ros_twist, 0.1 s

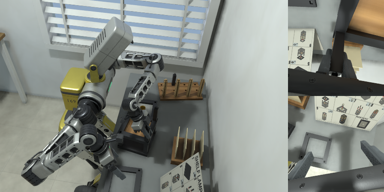R 249 -419 333, 50 0 -87, 43 -87 25, 110. L 345 -144 199, 50 -9 -86, 18 98 0, 21. Base. Camera 381 -923 1245, -7 71 -70, 99 14 5

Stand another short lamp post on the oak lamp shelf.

right_twist: {linear: {x: 0.000, y: 0.000, z: 0.000}, angular: {x: 0.00, y: 0.00, z: 0.00}}
right_gripper: {position: 0.110}
left_twist: {linear: {x: -0.001, y: 0.000, z: -0.004}, angular: {x: 0.00, y: 0.00, z: 0.00}}
left_gripper: {position: 0.046}
cmd_vel: {linear: {x: 0.000, y: 0.000}, angular: {z: 0.00}}
